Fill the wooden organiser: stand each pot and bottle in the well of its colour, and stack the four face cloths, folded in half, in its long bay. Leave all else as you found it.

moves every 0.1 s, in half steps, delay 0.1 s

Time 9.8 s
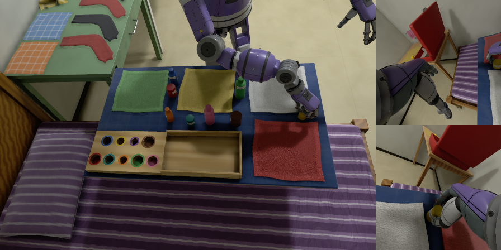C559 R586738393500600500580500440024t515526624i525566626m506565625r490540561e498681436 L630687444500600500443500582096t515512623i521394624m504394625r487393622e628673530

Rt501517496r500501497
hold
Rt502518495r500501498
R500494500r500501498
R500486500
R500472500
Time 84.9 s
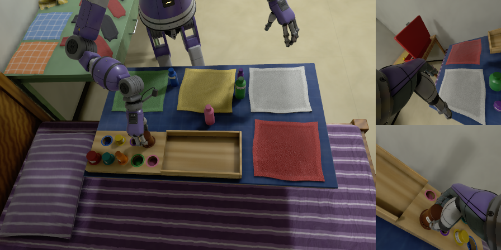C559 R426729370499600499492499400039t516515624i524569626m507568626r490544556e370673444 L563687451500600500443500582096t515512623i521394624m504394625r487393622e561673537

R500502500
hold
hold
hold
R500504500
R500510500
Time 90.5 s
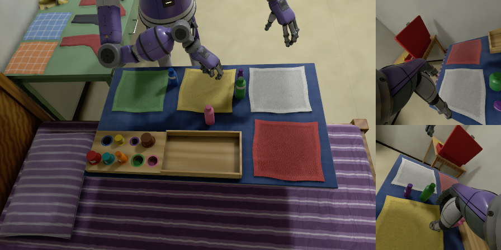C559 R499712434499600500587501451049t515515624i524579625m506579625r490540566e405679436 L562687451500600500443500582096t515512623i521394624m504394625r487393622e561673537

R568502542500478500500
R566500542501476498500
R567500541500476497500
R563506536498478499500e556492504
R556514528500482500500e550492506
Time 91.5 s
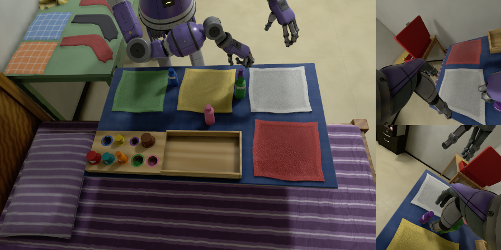C559 R527719447499600500598501478049t515515624i524579625m506579625r490540566e430678439 L562687451500600500443500582096t515512623i521394624m504394625r487393622e561673537

R507510500
hold
R500502500
hold
hold
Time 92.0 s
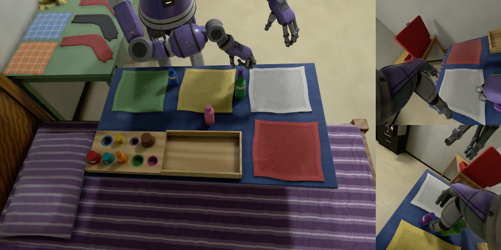C559 R529721447500600500598500479049t515515624i524579625m506579625r490540566e431679440 L563687451500600500443500582096t515512623i521394624m504394625r487393622e561673537

hold
R500504500
R500512500
R500522500
R500532500
R500542500
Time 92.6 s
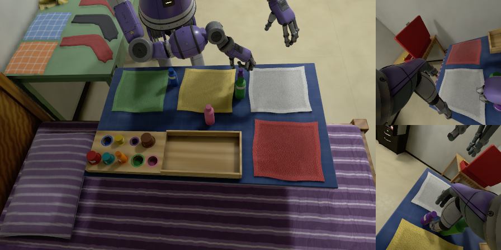C559 R529724447500600500598500479049t515515624i524579625m506579625r490540566e431680441 L563687451500600500443500582096t515512623i521394624m504394625r487393622e561673537

R500546500
R500540500
R500530500t500503500i500497500m500497500
R500520500i500499500m500499500
R500512500t500509499i499496500m500496499r500500499
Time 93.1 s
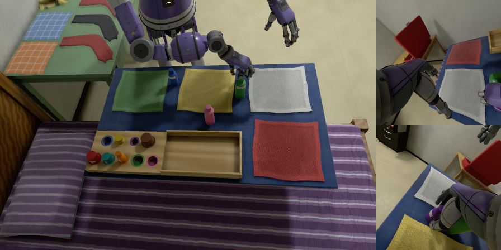C559 R529735447500600500598500479046t515517625i524577625m506577625r490540566e430683445 L563687451500600500443500582096t515512623i521394624m504394625r487393622e561673537

Rt500501500i500499500m500499500r500500501
Rt500506499i500496499m500496499r500500499
Rt500499500i500498500m500499500r500500501
R500500500t500502500i500499500
Rt500506499i500497500m500498500r500500498
Rt500503500i500496500m500496500r500499500
Rt500503501m500496501r500500501
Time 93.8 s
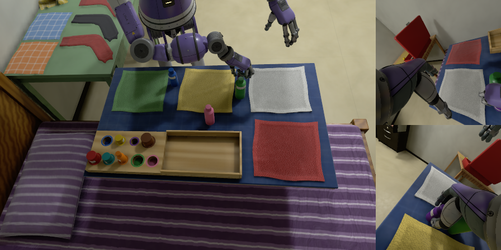C559 R529736447500600500598500479033t515525624i524572625m506573625r490540565e430684445 L563687451500600500443500582096t515512623i521394624m504394625r487393622e561673537

Rt500501501i500496501m500496501
Rt500503500i500496500m500496500
Rt500505500i500495500m500495500
Ri500494500m500495500
Rt500499500i500498500m500495500
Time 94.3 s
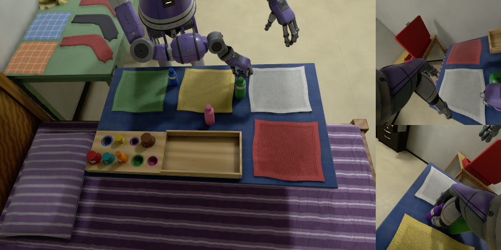C559 R529736447500600500598500479024t515528625i524566626m506566625r490540566e430684445 L563687451500600500443500582096t515512623i521394624m504394625r487393622e561673537

Ri500501500m500495500
Rt500504499i500497499m500499499
Rt501512498i499494499m500498499r500500498
Rt501514497i499493498m500497498r500500497
Rt501513497i499493498m500495498r500500497
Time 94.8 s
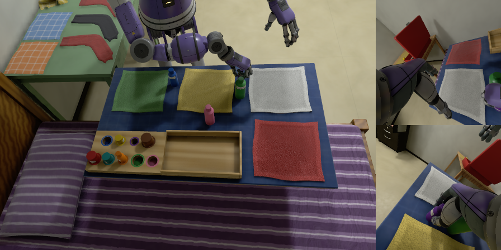C559 R529736447500600500598500479021t515528625i524565626m506564625r490540565e430684445 L563687451500600500443500582096t515512623i521394624m504394625r487393622e561673537

Rt501513497i499492498r500500497
Rr500500497
Rr500500497
Rr500500497
hold
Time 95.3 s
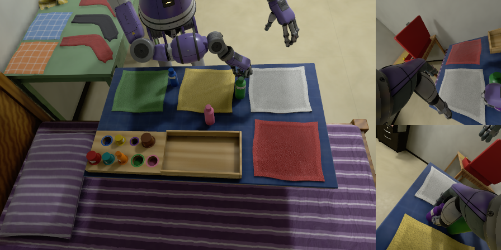C559 R529736447500600500598500479021t515528625i524564626m506563625r490540560e430684445 L563687451500600500443500582096t515512623i521394624m504394625r487393622e561673537

Rr500501497
hold
hold
R500494500r500501499
R500484500
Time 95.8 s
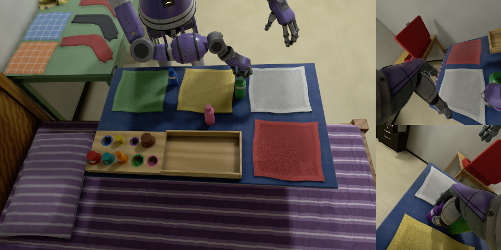C559 R529736447500600500598500479021t515528625i524564626m506563625r490541557e430684445 L563687451500600500443500582096t515512623i521394624m504394625r487393622e561673537

R500470500
R498458499
R494446498e496482478
R484442498502504501500e489482477
R462454498502510501500e470494483
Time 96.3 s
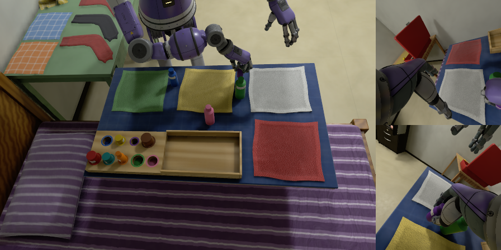C559 R527725447500600500598500478021t515528625i524564626m506563625r490542556e430681442 L563687451500600500443500582096t515512623i521394624m504394625r487393622e561673537

R444470496500514500500t502515496i499491498m500494498r500501499
R432482495500516500500t502516495i498490497
R426484493500518500500t503518494m499493497
R424488492502518501500
R424490489502520501500i499489497
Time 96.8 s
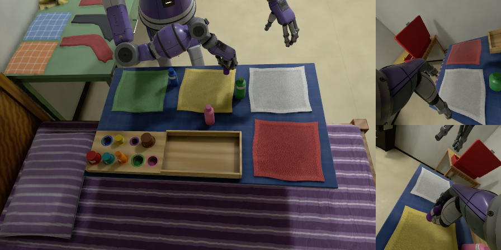C559 R510717446501600500593500464020t515529624i524565626m506563625r490543556e416682439 L563687451500600500443500582096t515512623i521394624m504394625r487393622e561673537

R430492477499520502500t502517495
R433494466499522502500e438494497
R436496459502524501500e441490497
R438500456502524501500e443492501
R438500453500524500500e443492503
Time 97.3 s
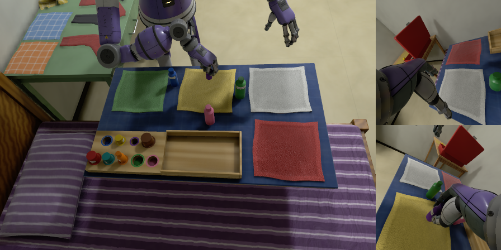C559 R491715438500600501584500446020t515529624i525565626m506563625r490543556e399682440 L563687451500600500443500582096t515512623i521394624m504394625r487393622e561673537

R438498453499524502500e445488505
R438498453499524502500e447486506
R440498454500524500500
R438500456500524500500
R436498452500524500500
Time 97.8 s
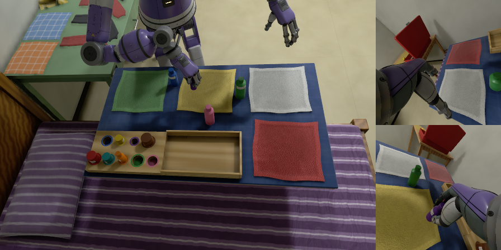C559 R474715425501600500569500428020t515529624i525565626m506563625r490543556e383679442 L563687451500600500443500582096t515512623i521394624m504394625r487393622e561673537

R438498453500524500500
R438498453499524502500
R440498454499524502500
R438498453500522500500i497488496m500494498e459472505
R440500454500520500500
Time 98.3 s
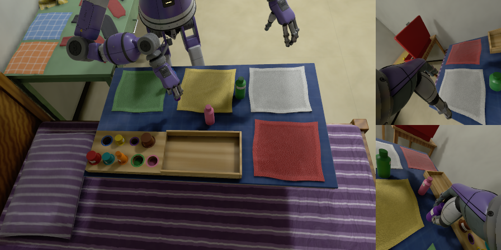C559 R455715411500600500549500413020t515529624i524565626m506563625r490543556e368672445 L563687451500600500443500582096t515512623i521394624m504394625r487393622e561673537

R439498451500518500500
R439498451500518500500
R438498453500518500500
R440498454499518502500
R437498450499518502500
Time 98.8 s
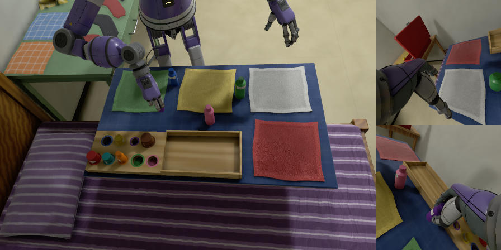C559 R439714399501600500535500406020t515529624i524565626m506563625r490543556e360667447 L563687451500600500443500582096t515512623i521394624m504394625r487393622e561673537

R437498450500518500500
R439498451500518500500e478472504
R439498451500518500500
R439498451500516500500
R443502449498516499500t501517495
